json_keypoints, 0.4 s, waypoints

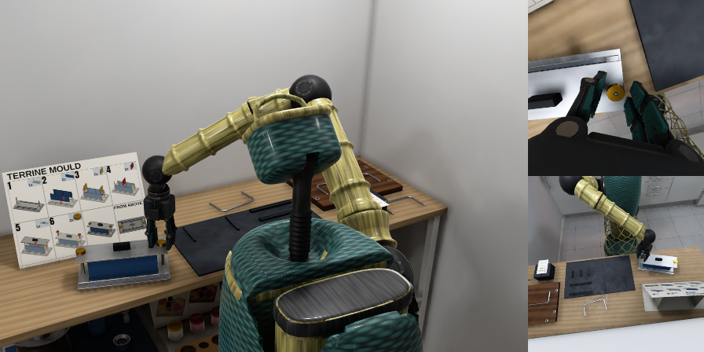R 670 134 109, 0 1 -100, -58 -81 0, 42. Base. Camera -885 509 1073, 82 -38 -43, -41 -91 1
{"arm": {"points": [670.1, 133.0, 228.6, 688.3, 159.0, 108.7, 652.0, 108.6, 108.4]}, "base": [0.0, 0.0, 0.000]}

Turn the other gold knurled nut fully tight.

{"arm": {"points": [669.9, 134.5, 247.4, 688.1, 160.5, 127.5, 651.8, 110.0, 127.2]}, "base": [0.2, 0.0, 0.000]}
